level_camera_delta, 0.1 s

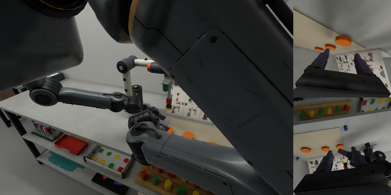R 11 440 436, 16 80 58, -94 -5 33, 58. L 74 519 606, 76 64 9, -11 -1 99, 78. Base. Camera 585, -2 51 86, 100 5 0

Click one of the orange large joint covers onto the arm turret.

R500500501500500500500 L503500499500501500500 B500500500
